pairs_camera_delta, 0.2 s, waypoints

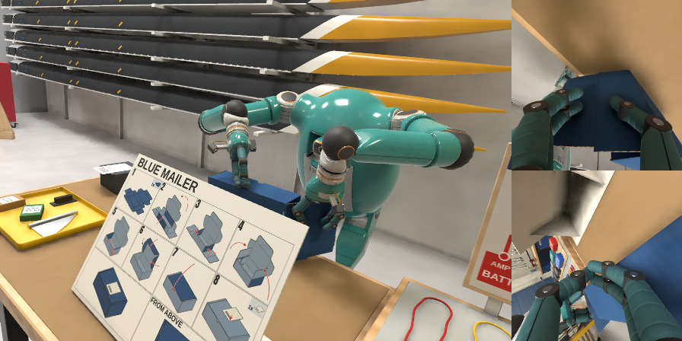R -32 35 863, 12 86 -50, -12 51 85, 0, tips 0 -11 144, 12 -4 142, -12 -3 142. L 144 128 830, -11 78 62, -98 0 -17, 39, tips 0 28 145, 12 -28 147, -12 -28 147. Base. Camera 465, 10 -95 -29

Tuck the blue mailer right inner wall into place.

R: position x=-1 y=+18 z=+4 rotation rx=+0.5 ry=+0.4 rz=-0.3 grip=+1 thumb thumb_x=+0 thumb_y=+0 thumb_z=+0 index index_x=+0 index_y=+12 index_z=+5 middle middle_x=+0 middle_y=+10 middle_z=+4 | L: position x=-5 y=-5 z=+15 rotation rx=+3.2 ry=-11.4 rz=-3.3 grip=+3 thumb thumb_x=+0 thumb_y=+2 thumb_z=+1 index index_x=+0 index_y=+0 index_z=+0 middle middle_x=+0 middle_y=+0 middle_z=+0 | base forward=+0 left=+0 turn_left=+0.0
